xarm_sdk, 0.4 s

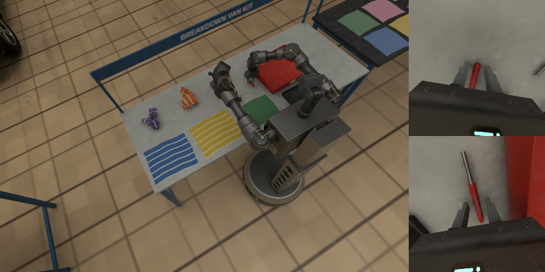R 627 -98 19, 0 0 -100, -1 -100 0, 36. L 696 174 20, 9 0 -100, 1 -100 0, 36. Base. Camera -282 697 1407, 43 -15 -89, -48 -87 -9
right.set_servo_cartesian([627.1, -98.0, 19.4, -179.9, 0.0, -0.8])
right.set_gripper_position(275)
left.set_servo_cartesian([695.9, 173.9, 19.5, -180.0, -4.9, 0.4])
left.set_gripper_position(277)
base.move(0.0, 0.0, 0.0)

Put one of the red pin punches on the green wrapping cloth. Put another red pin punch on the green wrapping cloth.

right.set_servo_cartesian([627.3, -98.0, 15.2, -179.9, 0.0, -0.9])
left.set_servo_cartesian([696.1, 173.9, 15.3, -180.0, -4.9, 0.5])
